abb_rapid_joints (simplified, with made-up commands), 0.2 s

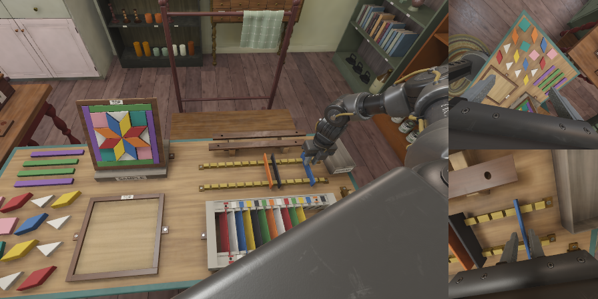R joints 66 66 -114 77 -41 0 -54, 410 -556 67, 0 0 -100, -38 -92 0, 22. L joints 117 32 -135 50 -82 36 -162, 639 516 431, -2 -1 -100, 99 11 -2, 110. Torso joints 911. Camera 141 5 803, 52 -30 -80, -46 -89 3
T_ROB_R: MoveAbsJ [65.8,65.5,-114.2,77.4,-41.4,0.5,-53.5], v10, fine, tool0;
T_ROB_R: g_MoveTo 21.8;
T_ROB_L: MoveAbsJ [116.7,31.8,-135.5,50.3,-81.9,35.7,-162.0], v10, fine, tool0;
T_ROB_L: g_MoveTo 110.0;
Set_torso [911.3];

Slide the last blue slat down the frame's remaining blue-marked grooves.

T_ROB_R: MoveAbsJ [63.1,64.3,-114.2,76.1,-38.8,0.3,-53.4], v100, fine, tool0;
T_ROB_L: MoveAbsJ [116.4,31.8,-135.4,50.1,-81.7,35.7,-161.7], v10, fine, tool0;
